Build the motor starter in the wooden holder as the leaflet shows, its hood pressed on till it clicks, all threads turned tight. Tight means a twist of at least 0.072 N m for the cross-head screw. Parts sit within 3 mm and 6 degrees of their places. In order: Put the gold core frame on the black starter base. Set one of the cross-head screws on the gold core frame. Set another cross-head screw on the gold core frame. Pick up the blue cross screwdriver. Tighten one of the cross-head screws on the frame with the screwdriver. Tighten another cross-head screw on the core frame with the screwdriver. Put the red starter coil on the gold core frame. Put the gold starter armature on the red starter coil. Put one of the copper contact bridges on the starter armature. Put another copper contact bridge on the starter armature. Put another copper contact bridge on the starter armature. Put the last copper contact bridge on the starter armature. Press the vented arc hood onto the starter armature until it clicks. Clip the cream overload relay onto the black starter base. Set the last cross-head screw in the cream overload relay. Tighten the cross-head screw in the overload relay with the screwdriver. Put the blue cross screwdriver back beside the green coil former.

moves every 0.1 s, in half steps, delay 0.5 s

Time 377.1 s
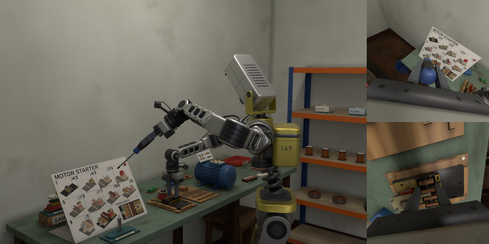C509 R485675733501600501576500435038e543609775 L461582620422561514518500598032e541562553

R500466500
hold
R500498500
hold
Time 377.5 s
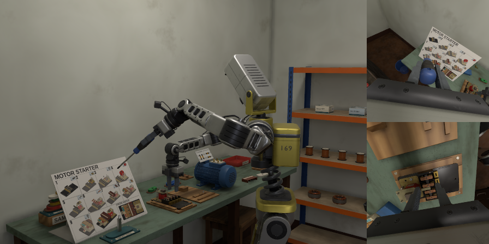C509 R485665733500600501576500435038e542605777 L461582620422561514518500598032e541562553

hold
R519496518500492500500
R541492539500484500500
R563486556500478500500
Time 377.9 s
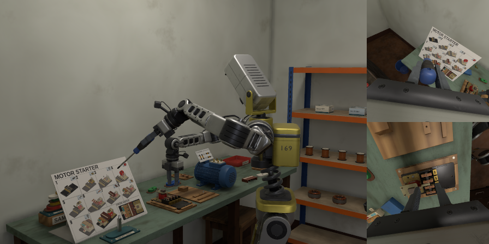C509 R485661733501600501576500435038e542604777 L461582620422561514518500598032e541562553

R574480566498474499500
R579472569498472499500
R579466569500472500504
R575462567500472500500
R573458567499474497507
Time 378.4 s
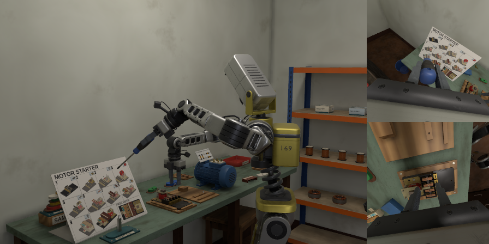C509 R491660739500600501580500441038e550602784 L461582620422561514518500598032e541562553

R574454566499474497500
R572452565500474500506
R571450566500474500500
R565446567500474500507
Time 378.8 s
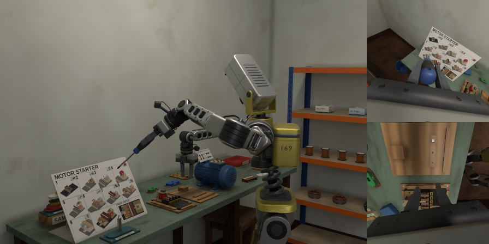C509 R509652755500600500592500460042e569595796 L461582620422561514518500598032e541562553

R556442570498472499500
R542440573499472497507
R525438580501472498500
R512436584500470500507
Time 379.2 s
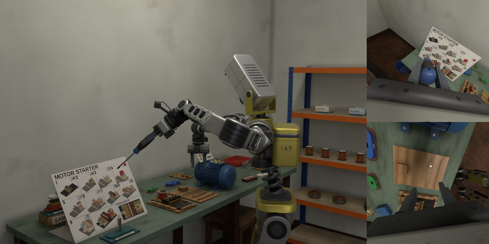C509 R523644767500600500597500476054e589586801 L461582620422561514518500598032e541562553

R511434586500470500500
R517434585500470500507
R525436583500470500500
R531438582500470500507
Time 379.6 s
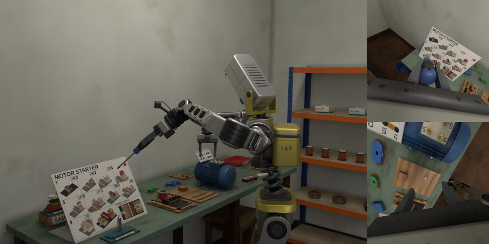C509 R534629785500600500600500499068e604579801 L461582620422561514518500598032e541562553

R538440582500468500500
R543444581500468500507
R545456575500472500500e507502500
R544466570503474499500
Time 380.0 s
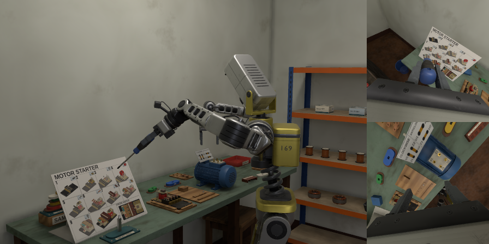C509 R537617801500600500598500518082e608577800 L461582620422561514518500598032e541562553

R546482571503472499507
R551498577500470500500
R551526577500472500506
R543556568500476500500
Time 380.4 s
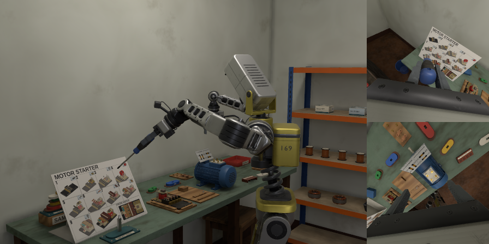C509 R547604820500600499591500541096e610577799 L461582620422561514518500598032e541562553

R531582551503482499500
R522596532503488499500
R520602516502492501500
R524604507500496500500
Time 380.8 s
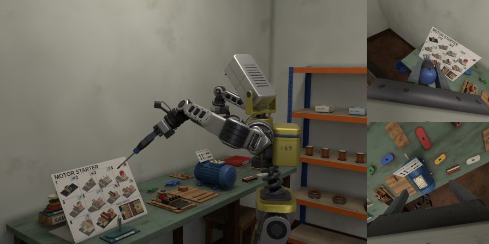C509 R557603835500600499581500559109e612576799 L461582620422561514518500598032e541562553

R532604500500498500500
R537600496
R546596493
R556592490
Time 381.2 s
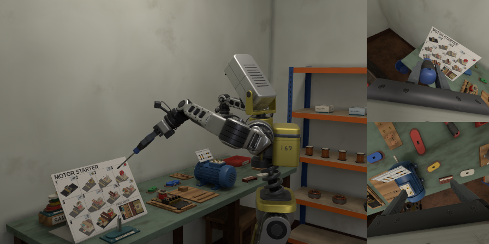C509 R563623843500600500574500567109e617575797 L461582620422561514518500598032e541562553

R564584488
R575572486
R584564485e534496482
R589558484e535498481
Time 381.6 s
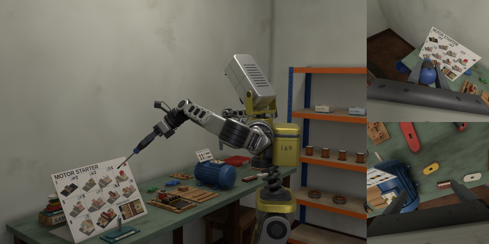C509 R569642843501600500573500568109e622573795 L461582620422561514518500598032e541562553

R581548485e529498483
R565536487e523496484
R542522492e518502488
R522512496e509502494
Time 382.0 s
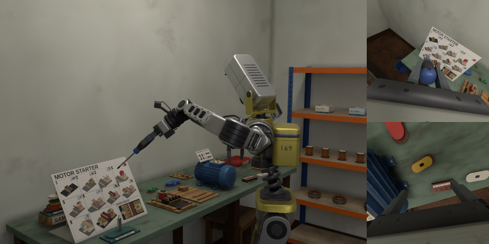C509 R586661840501600500573500568109e628572792 L461582620422561514518500598032e541562553

R510504500
hold
R502500501
hold
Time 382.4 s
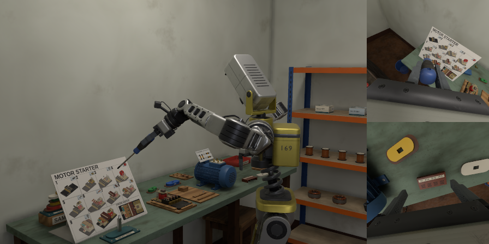C509 R599669837500600500573500568109e633572789 L461582620422561514518500598032e541562553

hold
R498500499
hold
hold
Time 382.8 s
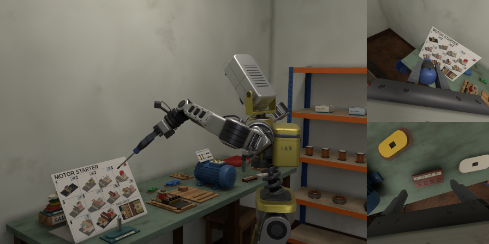C509 R601670837500600500573500568109e633572788 L461582620422561514518500598032e541562553

hold
R499518502
R498536503502498501500
R497548505
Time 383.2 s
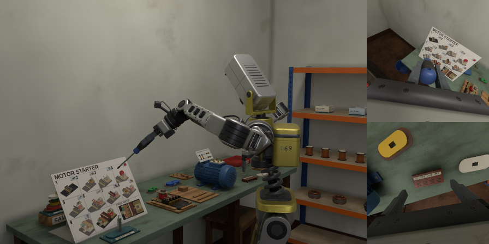C509 R601670837500600500573500568109e633572789 L461582620422561514518500598032e541562553

R497552505
R498548503
R499538502
R500524500
R500514500
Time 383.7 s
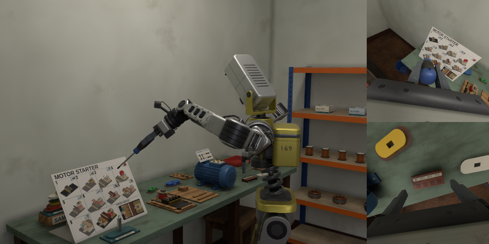C509 R601676837500600500573500569109e630574791 L461582620422561514518500598032e541562553

R500508500
hold
hold
hold
